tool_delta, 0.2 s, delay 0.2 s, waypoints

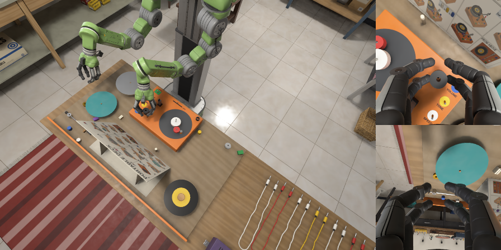R -451 928 699, -26 91 -34, 87 7 -48, 23, tips 18 -20 147, 18 19 147, -18 19 147, -18 -19 147. L -134 962 521, 1 91 -43, -100 0 -3, 15, tips 18 18 145, 18 -14 144, -18 -21 146, -18 22 146. Base. Camera 1114, 9 90 43, 100 -10 0

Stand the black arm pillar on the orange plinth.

R500499500500500500501t500500500i500500500m500500500r500500500 L497499506500499499485t500487495i500517492m500525489r500475489 B500500500
